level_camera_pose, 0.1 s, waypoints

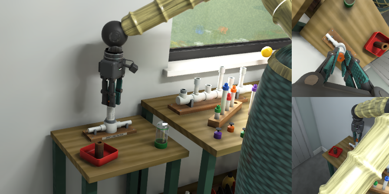R -83 516 1276, -1 100 0, -47 0 -88, 19. Camera 646, 3 36 93, 100 -7 0
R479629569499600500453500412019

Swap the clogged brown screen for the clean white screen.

R480629569499600500418499443011
